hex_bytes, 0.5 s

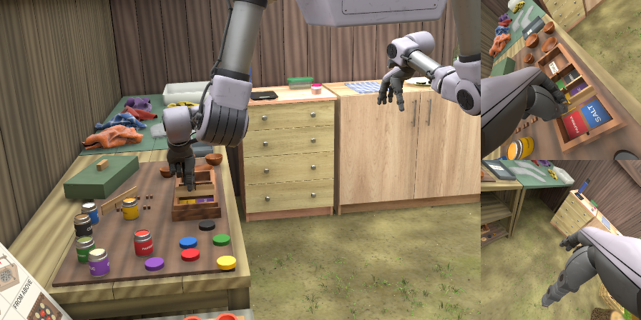R 475 356 1592, 0 100 0, -26 0 97, 96, tips 15 -12 123, 26 105 124, 5 106 125, -16 106 122, -40 102 103. L -173 515 1346, 4 98 -19, 10 -20 -98, 0, tips 15 -41 124, 21 -54 126, 5 -54 125, -12 -43 56, -28 -40 51. Base. Camera 600, -2 31 95, 100 5 0

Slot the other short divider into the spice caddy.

8008008008008008000008008008008008008008008008008008008008008008007FC847820A6D7F380AFFF800800800800800800800800800800800800800800800800800800
